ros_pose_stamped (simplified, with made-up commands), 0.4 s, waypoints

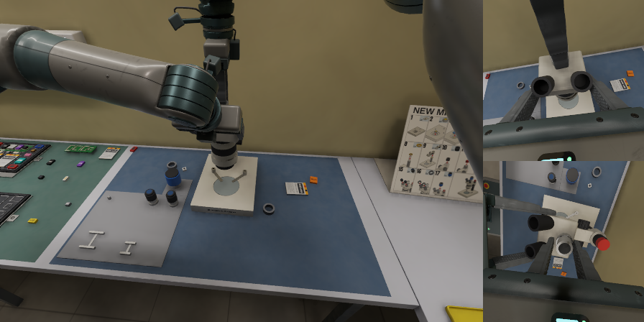R 650 104 316, 0 0 -100, 100 6 0, 41. L 603 106 266, 71 -1 -71, -2 -100 0, 96. Base. Camera 139 10 579, 75 7 -66, 9 -100 0
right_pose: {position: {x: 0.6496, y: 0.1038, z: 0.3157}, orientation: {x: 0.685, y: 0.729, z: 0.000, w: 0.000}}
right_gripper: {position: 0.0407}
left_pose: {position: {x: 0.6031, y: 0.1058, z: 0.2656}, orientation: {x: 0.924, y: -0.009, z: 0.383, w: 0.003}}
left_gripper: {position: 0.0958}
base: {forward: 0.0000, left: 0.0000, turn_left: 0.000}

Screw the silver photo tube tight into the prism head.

right_pose: {position: {x: 0.6519, y: 0.1016, z: 0.3167}, orientation: {x: 0.250, y: 0.968, z: -0.001, w: 0.000}}
left_pose: {position: {x: 0.6038, y: 0.1052, z: 0.2655}, orientation: {x: 0.924, y: -0.009, z: 0.383, w: 0.003}}
left_gripper: {position: 0.0887}
base: {forward: 0.0000, left: -0.0001, turn_left: 0.000}
